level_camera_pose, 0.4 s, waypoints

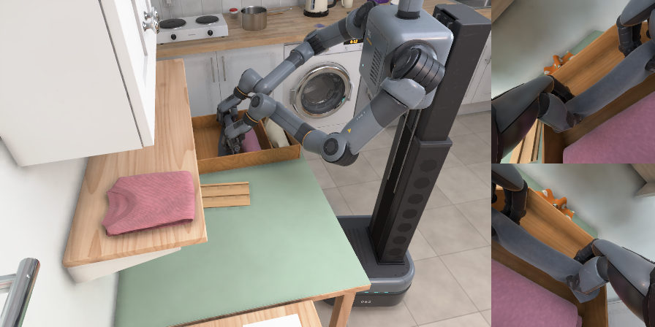R -115 822 1252, -4 100 -3, -98 -4 -18, 5, tips 18 37 123, 25 60 124, 6 58 124, -14 43 57. L -83 824 1092, -4 100 3, 98 4 19, 10, tips 16 -35 123, 25 -60 124, 6 -62 123, -14 -43 57. Base. Camera 1699, -3 64 77, 100 5 0
R471706563496600497402496482005t500500500i500500500m500500500r500500500 L479706523496600503598504519010t500500500i500500500m500500500r500500500 B500500500

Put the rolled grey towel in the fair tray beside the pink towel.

R473707563514599499403514483000t500509497i500495498m500496498 L481707523514599507597485519000t502489496i500505499m500504499r500501501
